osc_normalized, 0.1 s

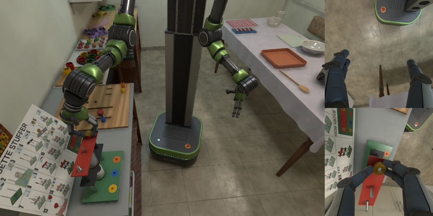R 707 -249 233, -5 9 -99, -63 77 11, 20, tips 0 -19 145, 12 18 146, -12 17 146. L 171 390 24, 0 0 -100, -100 0 0, 126, tips 0 75 145, 12 -74 147, -12 -74 147. Base. Camera 1054 169 809, -68 -20 -70, -26 97 -2

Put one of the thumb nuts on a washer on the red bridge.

[-0.003, -0.002, 0.002, 0.028, 0.005, -0.355, 0.92, 0.000, 0.000, 0.000, 0.000, 0.000, 0.000, 0.000, 0.000, 0.000, 0.000, 0.000, 0.000, 0.000, 0.000, 0.000, -1.00, 0.000, 0.000, 0.000, 0.000, 0.000, 0.000, 0.000, 0.000, 0.000, 0.000, 0.000, 0.000]
